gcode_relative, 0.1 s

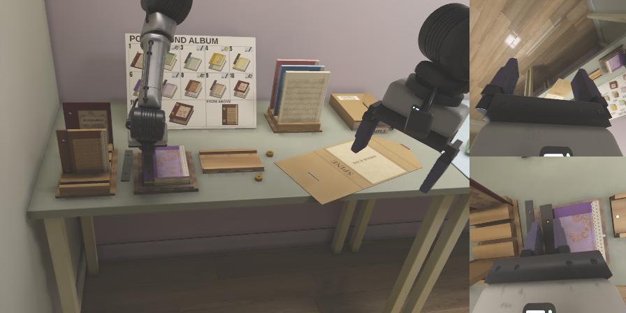R 240 -415 91, -56 -44 -71, -61 79 0, 21. L 473 183 389, 9 -14 -99, -24 -96 12, 94. Base. Camera 1021 177 693, -77 -33 -54, -45 89 9

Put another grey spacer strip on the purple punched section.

T1 G91 G1 X0.3 Y0.0 Z-2.9 A0.0 B0.0 C0.0 S16.9
